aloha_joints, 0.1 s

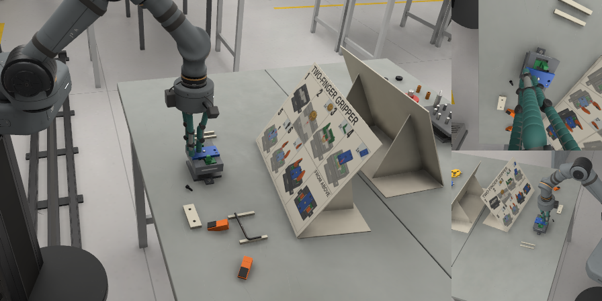R joints 49 -61 36 105 -12 45 -167, 527 -42 78, 1 0 -100, 23 97 0, 16. Torso joints 791. Base. Camera 571 -1046 777, 4 82 -57, 100 -1 6
[0.858, -1.066, 0.622, 1.833, -0.203, 0.792, -2.914, 0.12, 0.791, 0.000, 0.000, 0.000]

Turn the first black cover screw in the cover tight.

[0.844, -1.052, 0.617, 1.843, -0.204, 0.785, -2.609, 0.00, 0.791, 0.000, 0.000, 0.000]
